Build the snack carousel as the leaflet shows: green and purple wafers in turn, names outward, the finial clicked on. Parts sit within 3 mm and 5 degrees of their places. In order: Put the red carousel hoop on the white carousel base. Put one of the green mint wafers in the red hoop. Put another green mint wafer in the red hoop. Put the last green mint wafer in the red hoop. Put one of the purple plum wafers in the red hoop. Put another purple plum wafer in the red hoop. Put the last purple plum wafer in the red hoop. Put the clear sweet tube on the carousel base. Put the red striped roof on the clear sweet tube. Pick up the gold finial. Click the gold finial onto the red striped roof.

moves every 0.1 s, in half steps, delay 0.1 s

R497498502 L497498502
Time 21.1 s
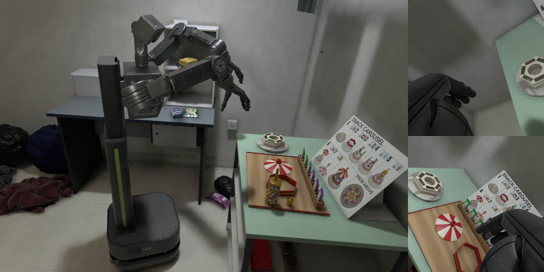C527 R535595503500600500596500529081t513490603i518589604m503590605r489590602l476588586e450573461 L544597606500600500404500471081t513510603i518411604m503410605r489410602l476412586e470544655

R497496502 L497496502
R497488502e502492499 L497490502e502492499
R498478501e502480499 L498480501e502482499
R498468501e500468500 L498468501e502468499
R496458501e500458500 L496458501e502458499
R496448501e502452499 L496448501e502450499
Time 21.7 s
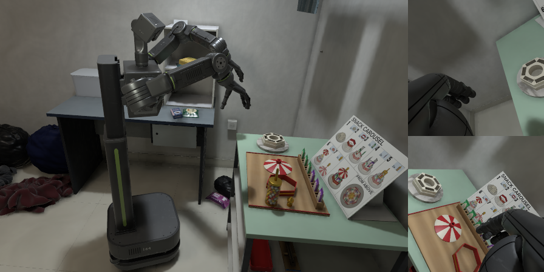C527 R535592503500600500596500529081t513490603i518589604m503590605r489590602l476588586e450568461 L544593606500600500404500471081t513510603i518411604m503410605r489410602l476412586e470540655

R497438502e503446501 L497438502e501446497
R497434502e506446501 L497434502e501446497
R497436502e506448501 L498436501e501448497
R498442501e504450499 L497442502e502448499
R498446501e503448501 L497446502e502448499
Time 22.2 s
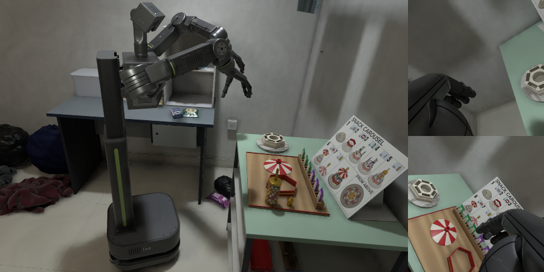C527 R535579503500600500596500529081t513490603i518589604m503590605r489590602l476588586e451557461 L544580606500600500404500471081t513510603i518411604m503410605r489410602l476412586e470528655

R498446501e502448499 L497446502e502448499
R497444502e502448499 L497444502e502448499
R497446502e500448500 L497446502e502448499
R497446502e500448500 L497446502e502448499
R497448502e500448500 L497450502e503448498
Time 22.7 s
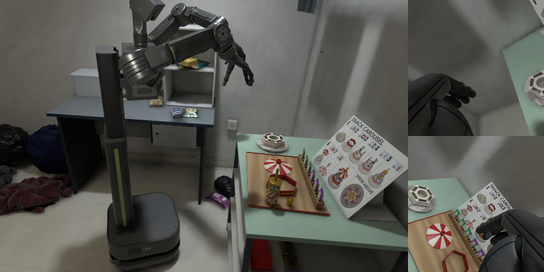C527 R535567503500600500596500529081t513490603i518589604m503590605r489590602l476588586e451545461 L544569606500600500404500471081t513510603i518411604m503410605r489410602l476412586e470516655

R497446502e500446500 L496446501e503448498
R497444502e502446499 L496446501e501448497
R496446501e502448499 L497446502e501450497
R496446501e503450501 L497446502e501450497
R497448502e502452499 L498448501e503452498
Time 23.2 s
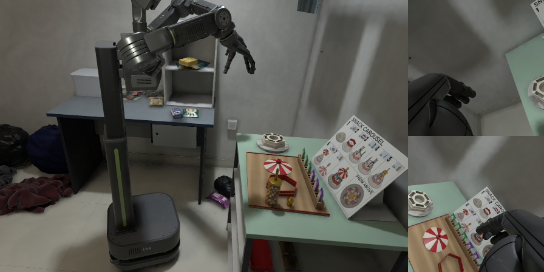C527 R535556503500600500596500529081t513490603i518589604m503590605r489590602l476588586e451534461 L544557606500600500404500471081t513510603i518411604m503410605r489410602l476412586e470505655

R497448502e502450499 L498448501e503450498
R497446502e502448499 L497448502e502448499
R497446502e502448499 L497448502e502448499
R497442502e503448501 L497444502e502448499
R497446502e503448501 L497446502e502448499
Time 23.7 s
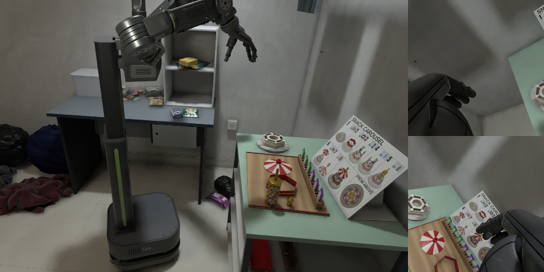C527 R535544503500600500596500529081t513490603i518589604m503590605r489590602l476588586e451522461 L544546606500600500404500471081t513510603i518411604m503410605r489410602l476412586e470493655

R497446502e503448501 L496446501e502448499
R497446502e500448500 L496446501e502448499
R497448502e500448500 L497450502e502450499
R496456501e497450499 L497458502e503452498
R496468501e497458499 L497468502e503460498
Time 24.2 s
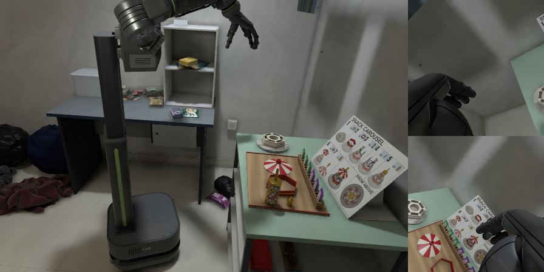C527 R535533503500600500596500529081t513490603i518589604m503590605r489590602l476588586e450511461 L544535606500600500404500471081t513510603i518411604m503410605r489410602l476412586e470482655

R496480501e499474498 L497480502e503474498
R497490502e502488499 Le502490499
L497496502
hold
hold
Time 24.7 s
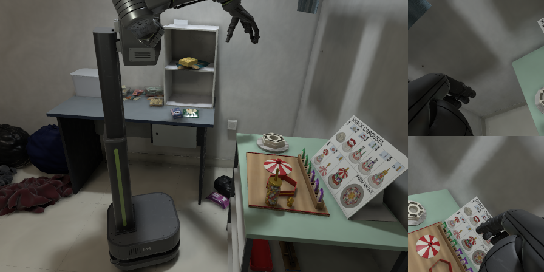C527 R535530503500600500596500529081t513490603i518589604m503590605r489590602l476588586e450507461 L544532606500600500404500471081t513510603i518411604m503410605r489410602l476412586e470479655

hold
hold
B501499496
B504496489
B508493480
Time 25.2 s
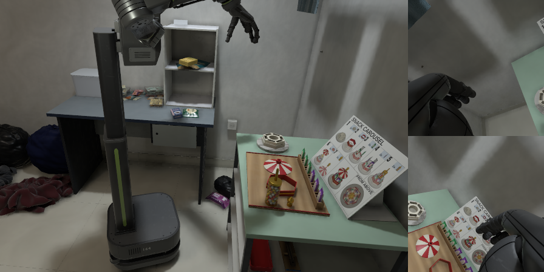C527 R534530501500600500596500528081t513490603i518589604m503590605r489590602l476588586e449507460 L545532604500600500404500472081t513510603i518411604m503410605r489410602l476412586e472479654

B511491471
L502500496 B514488462
B517485454
B520482447
B522480440
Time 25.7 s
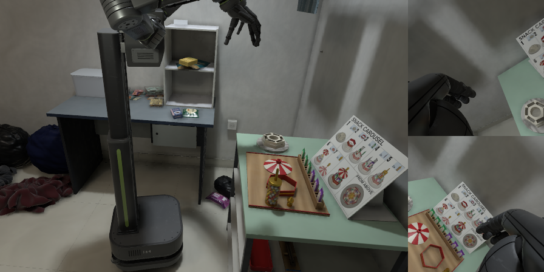C527 R531530480500600500599500513081t513490603i518589604m503590605r489590602l476588586e441508452 L557532580500600500401500486081t513510603i518411604m503410605r489410602l476412586e492479640

B524477434
B526476429
B528474424
B529473420
B529472418
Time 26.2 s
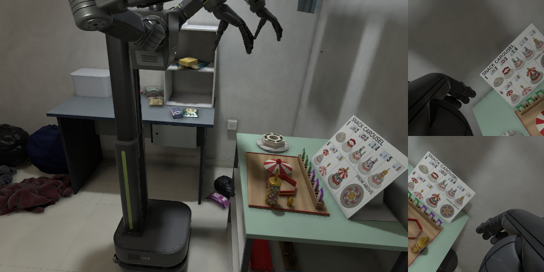C527 R517530443500600500599500487081t513490603i518589604m503590605r489590602l476588586e422507440 L569532533500600500401500513081t513510603i518411604m503410605r489410602l476412586e521479608

B530471417
B530471416
B530471416
B529471417
B529472419
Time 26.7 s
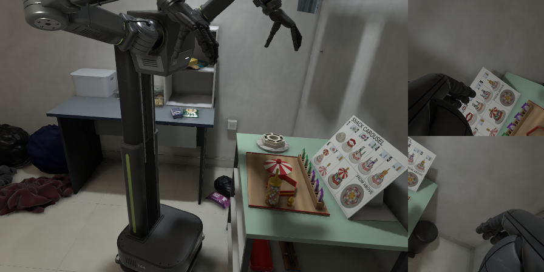C527 R490530407500600500590500457081t513490603i518589604m503590605r489590602l476588586e398507433 L566532476500600500410500543081t513510603i518411604m503410605r489410602l476412586e544479563

B528474422
B527475427
B525477432
B522479438
B520481444
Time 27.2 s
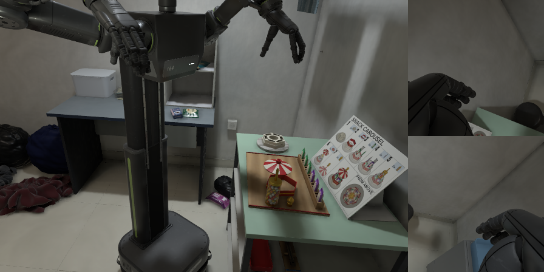C527 R458530384500600500576500435081t513490603i518589604m503590605r489590602l476588586e377507433 L550532431500600501424500565081t513510603i518411604m503410605r489410602l476412586e551479521

B518484451
B515487459
B512489468
B509492476
B506495485
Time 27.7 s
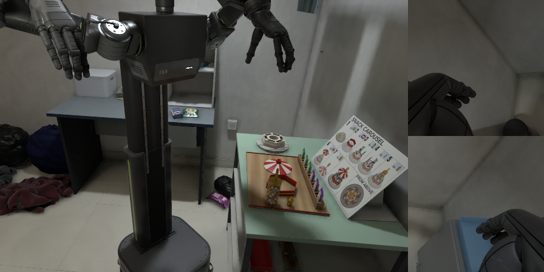C527 R439530375500600500566500425081t513490603i518589604m503590605r489590602l476588586e365507435 L536532409500600500434500575081t513510603i518411604m503410605r489410602l476412586e551479498

hold
hold
hold
hold
Li501500500r500507501l500501501
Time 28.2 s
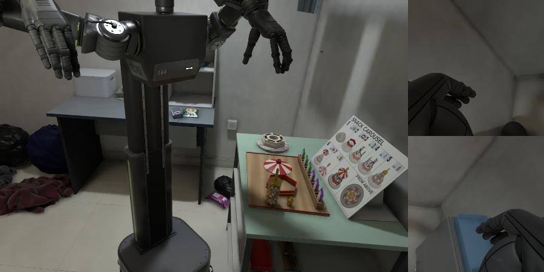C527 R438530375500600500565500424081t513490603i518589604m503590605r489590602l476588586e364507435 L535532408500600500434500576081t513510603i518411604m503410605r489410602l476412586e550479496

Lm501500500r500532497l501517506
Li502500500m502500500r501553476l505544499
Lr502546460l506552476
Lr501522459l504534460
Ll501511469
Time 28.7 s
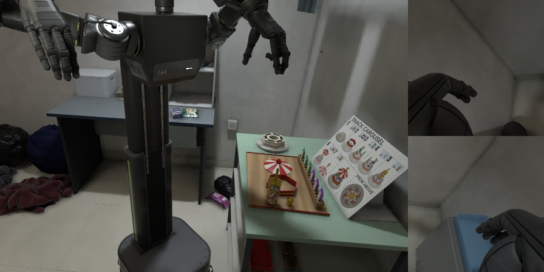C527 R438530375500600500565500424081t513490603i518589604m503590605r489590602l476588586e365507435 L535532408500600500434500576081t513510603i520411604m505410605r491467565l482468566e550479496

Lr500500493l500499486
Lr500500498l500500496
L508500512t500495501i500508501m500506500r500500498l501500497
L524502529500498500500t500489501i500514501m500511500
L545518549500494500500t500488501i500513500m500512500
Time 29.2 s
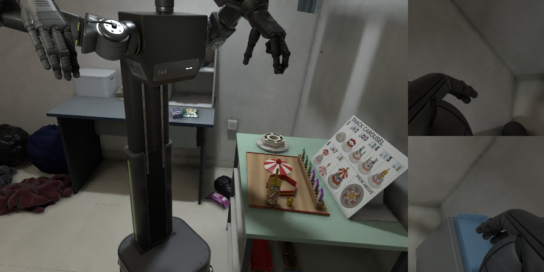C527 R437530374500600500565500424081t513490603i518589604m503590605r489590602l476588586e365507435 L537532409500600500434500575075t513505604i520419606m505416605r491467556l482467551e552479497

L563546566500492500500t500488500i500511500m500512500
L570576573500490500500t500488500i500512500m500512500e551514548
L566596571500490500500t500488500i500512500m500512500e549520542
L559606564500490500500t500489500i500505500m500511500e544526531
L553612558500490500500t500496500i500504500m500505500e542534520
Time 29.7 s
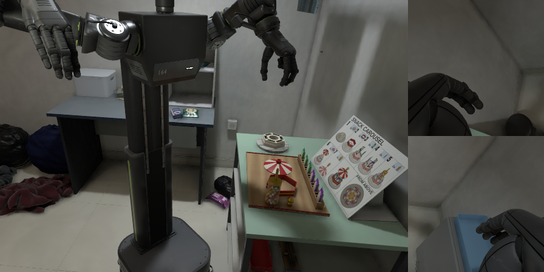C527 R438530375500600500565500424081t513490603i518589604m503590605r489590602l476588586e365507435 L550548423500600500429500571038t513487605i520437605m505435605r491467555l482467550e562482507

L551616555502490499500t500497500m500503500
L549618556502490499500m500502500e555564514
L549618556501490502500t500490498i500505499m500506498r500499499l500500499e564586517
L552620557500490500500t500499500i500501500m500501500r500499500l500500499e565598522
L552618557500490500500t500501500i500499500l500500501e560602525
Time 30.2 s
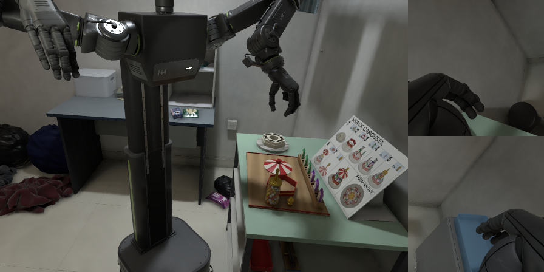C527 R438530375500600500565500424081t513490603i518589604m503590605r489590602l476588586e364507435 L561573434500600500424500565026t513480604i520441605m505441604r491466555l482467550e574496511

L551618555500490500500t500503501r500500501l500500501e552602528
L548618554500490500500m500499500e547604534
L550618553500490500500e538600539
L551618555499490498500e532604544
L551618555499490498500e525606548
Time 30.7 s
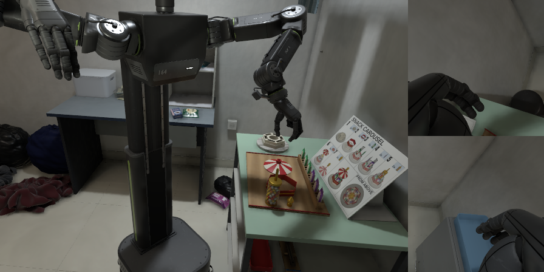C527 R438530375500600500565500424081t513490603i518589604m503590605r489590602l476588586e364508435 L572599445500600500420500560031t513483605i520439605m505439605r491466556l482467551e584518519

Re501506494 L549620556500490500500e518606548
L551620555500490500500
L551618555498490501500e503584541
L551618555497490499500e497582535
L551618555499490498500
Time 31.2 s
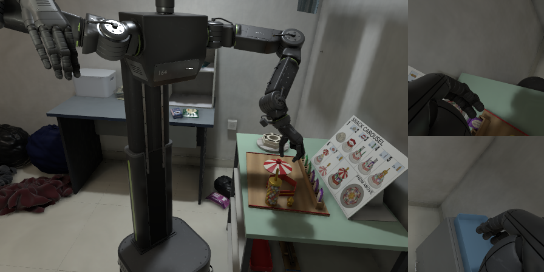C527 R438530375500600500565500424081t513490603i518589604m503590605r489590602l476588586e364508435 L583625457499600500415499553031t513483605i520439605m505439605r491466556l482467551e586539528

L551618555499490498500
L552616557499490498500
L555614557499490498500
L557608561499490498500e484556506
L562602564498490501500e484552506
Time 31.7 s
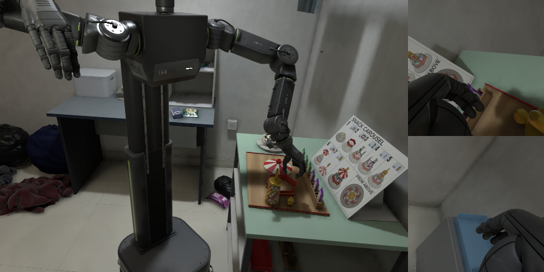C527 R438530375500600500565500424081t513490603i518589604m503590605r489590602l476588586e364508435 L595651469500600501412500547031t513483605i520439605m505439605r491466556l482467551e583553532

L561586563498492501500e486544507
L554562556499492498500e488534511
L539536541499494498500e493520507
L522516522
hold
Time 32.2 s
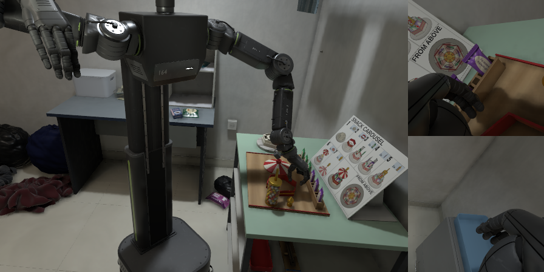C527 R438530375500600500565500424081t513490603i518589604m503590605r489590602l476588586e364508435 L605664479500600500409500542031t513483605i520439605m505439605r491466556l482467551e581559534

L501500502
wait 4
L498498501
hold
hold
hold
L500512500t500494500i500505500m500505500
L499524498
L498534497t500494500i500505500m500505500
